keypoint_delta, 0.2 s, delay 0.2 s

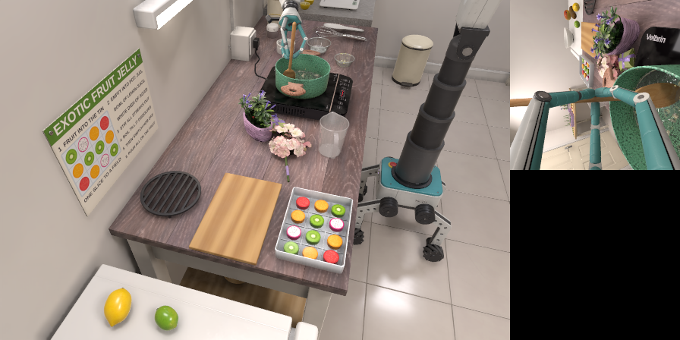R 120 599 1214, -6 40 -91, 53 79 31, 5, tips 0 -6 198, 5 2 200, -14 9 199. Base. Camera 808, 0 69 72, 100 0 0

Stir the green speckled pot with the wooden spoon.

R557500444500505503494496499t499508497i489499497m516490493 B500500500
